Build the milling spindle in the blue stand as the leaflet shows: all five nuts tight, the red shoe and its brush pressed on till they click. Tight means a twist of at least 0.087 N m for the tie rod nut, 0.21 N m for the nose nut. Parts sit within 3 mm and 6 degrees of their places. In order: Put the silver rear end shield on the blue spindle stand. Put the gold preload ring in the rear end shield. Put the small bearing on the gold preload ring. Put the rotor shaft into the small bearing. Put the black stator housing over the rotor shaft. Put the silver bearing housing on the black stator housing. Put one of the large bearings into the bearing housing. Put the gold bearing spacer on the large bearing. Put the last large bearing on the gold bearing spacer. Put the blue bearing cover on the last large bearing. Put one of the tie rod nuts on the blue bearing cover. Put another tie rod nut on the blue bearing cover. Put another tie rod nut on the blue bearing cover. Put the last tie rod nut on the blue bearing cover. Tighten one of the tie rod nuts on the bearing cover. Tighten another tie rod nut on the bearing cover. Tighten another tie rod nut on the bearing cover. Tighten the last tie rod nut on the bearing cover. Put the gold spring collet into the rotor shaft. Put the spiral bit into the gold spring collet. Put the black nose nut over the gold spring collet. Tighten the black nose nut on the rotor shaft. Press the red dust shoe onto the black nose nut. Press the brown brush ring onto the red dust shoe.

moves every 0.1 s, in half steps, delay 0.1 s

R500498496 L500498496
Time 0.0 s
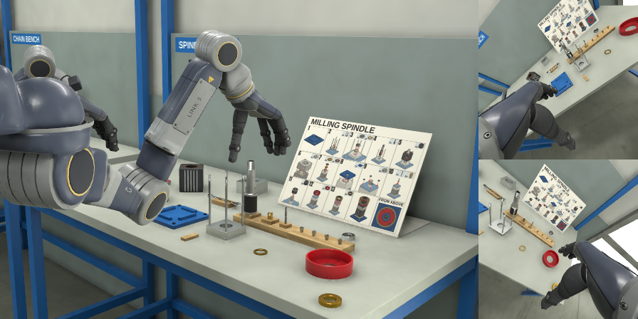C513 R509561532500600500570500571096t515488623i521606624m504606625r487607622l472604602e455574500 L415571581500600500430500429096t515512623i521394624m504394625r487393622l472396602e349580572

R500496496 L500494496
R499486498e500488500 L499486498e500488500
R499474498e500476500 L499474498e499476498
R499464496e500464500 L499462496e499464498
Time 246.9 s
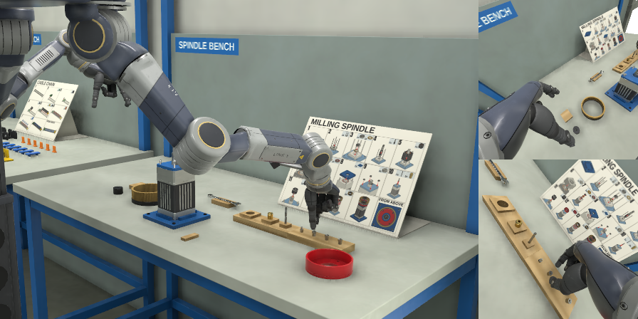C513 R551620595500600499529501596012t515528625i515566625m506543574r490541566l478539559e484556526 L398559705517594470414500449096t515508624i524398626m506398625r490460566l479460559e324553659

R497524499
R497524499500498500500
R497516499
hold
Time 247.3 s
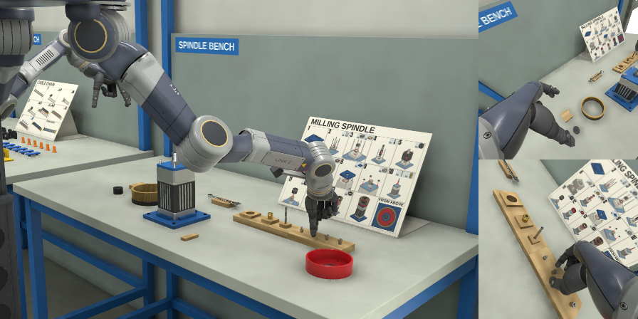C513 R551625595500600500525500597012t515528625i515566625m506543574r490541566l478539559e484556528 L398559705517594470414500449096t515508624i524398626m506398625r490460566l479460559e324553659

hold
Rt500504500i500496500
R499498496t500505500
Rt500505500i500495500
Rt500505500i500495500
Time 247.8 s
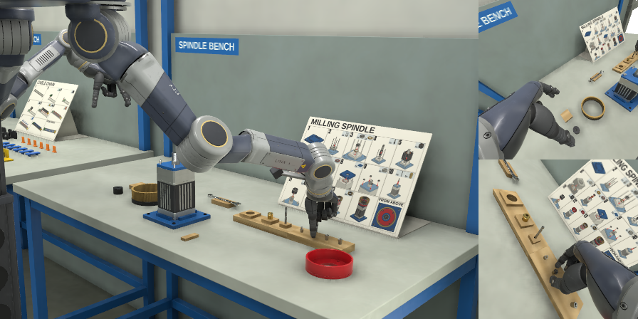C513 R551625595500600500525500597007t515531625i515563625m506543574r490541566l478539559e484557528 L398559705517594470414500449096t515508624i524398626m506398625r490460566l479460559e324553659

Rt500505500i501495500
Rt500505500i501495500
Rt500505500i501495500
Rt500503499i500497499r500500499
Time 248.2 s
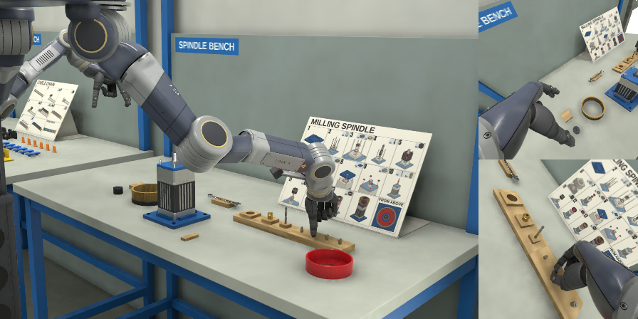C513 R551625595500600500525500597000t515536625i516558626m506543574r490541566l478539559e484557528 L398559705517594470414499449096t515508624i524398626m506398625r490460566l479460559e324553659

Rt501507497i501493497m500500498r500500498l501500499
Rt501510496i501490496m500500497r500500497l501500497
Rr500500497
Rt501510497i502490497m500500497r500500497
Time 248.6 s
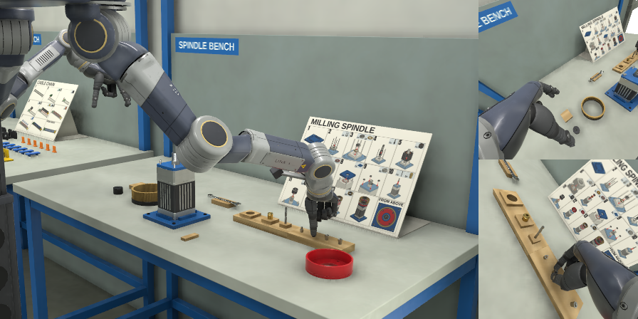C513 R551625595500600500525500597000t515537624i516557625m506544573r490541565l479539558e484557528 L398559705517594470414500449096t515508624i524398626m506398625r490460566l479460559e324553659

Rm500500497r500500497l500500498
Rm500500497r500500497l500500498
Rm500500497r500500497l500500498
R499496498m500500497r500500497l500501498
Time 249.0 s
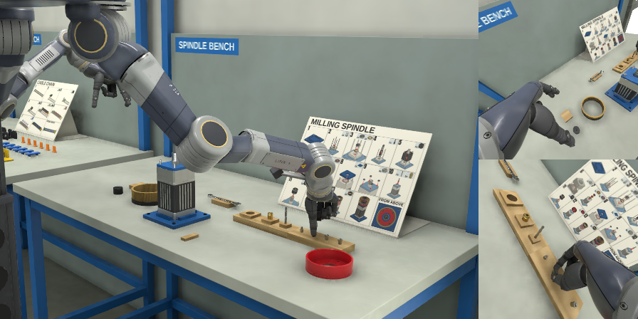C513 R551625595500600500525500597000t515537624i517557626m506544569r490540561l479540555e484557528 L398559705517594470414500449096t515508624i524398626m506398625r490460566l479460559e324553659

R499478498
R499460498m500500497r500501497l500501498
R497454499
R497458499
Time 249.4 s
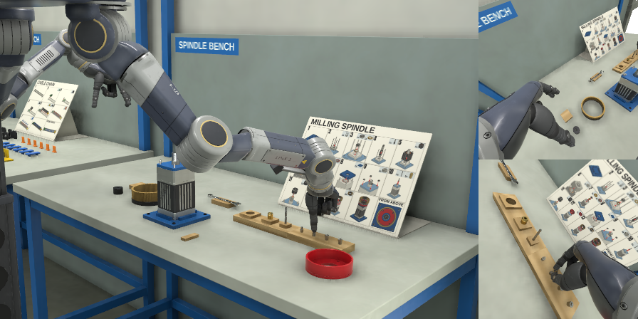C513 R551621595500600500525500597000t515537624i517557626m506544566r490541558l479541553e484556527 L398559705517594470414499449096t515508624i524398626m506398625r490460566l479460559e324553659

R497474499m500501498r499501499l500501499
R499490498
Re506492500
Rt502510497r500502499
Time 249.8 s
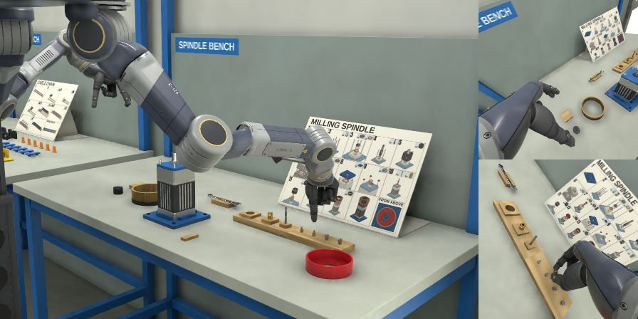C513 R551615595500600500525500597000t515537624i517557626m506545563r490542556l478542551e485555525 L398559705517594470414500449096t515508624i524398626m506398625r490460566l479460559e324553659

R499500498
R494498500
R476488509
R453480518500502500500
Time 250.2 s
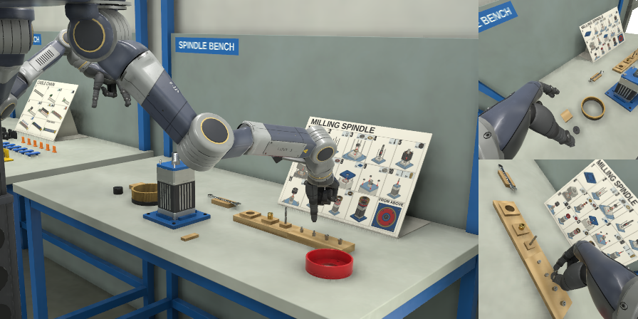C513 R550615595500600500525500597000t515537624i517557626m506545563r490543556l478542551e484556524 L398559705517594470414499449096t515508624i524398626m506398625r490460566l479460559e324553659

R430470529500506500500
R415462534500506500500
R407460537500506500500e467524485
R405460538501506502500e471520492
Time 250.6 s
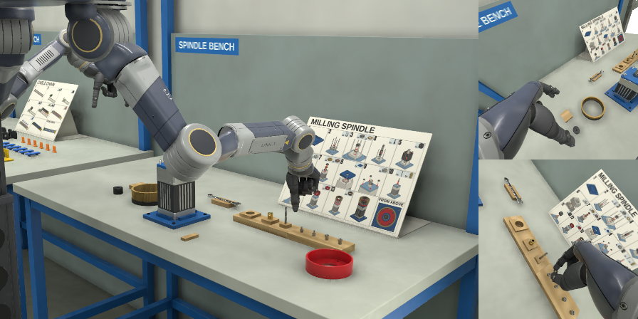C513 R537609601501600500528500596000t515537624i517557626m506545563r490543556l478542551e477560520 L398559705517594470414499449096t515508624i524398626m506398625r490460566l479460559e324553659

R406460540501506502500e472520500
R408460539500506500500
R408460539500506500500
R407458537501508502500
